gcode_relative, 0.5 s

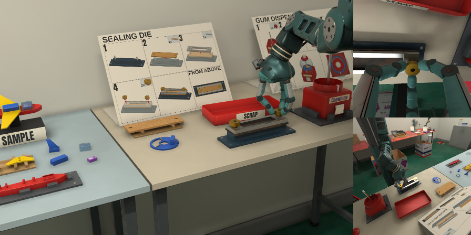R 431 -267 71, -9 -7 -99, -78 -62 11, 24, tips 0 -20 152, 19 11 152, -16 9 151. Base. Camera -109 801 517, 61 -70 -37, -76 -65 -4

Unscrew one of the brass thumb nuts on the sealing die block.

G91 G1 X-0.3 Y1.0 Z0.7 A0.1 B-0.3 C58.9 S8.6
M100 (thumb) 0.0 0.3 -1.2
M100 (index) -1.0 0.0 -2.0
M100 (middle) 1.1 -0.1 -1.0
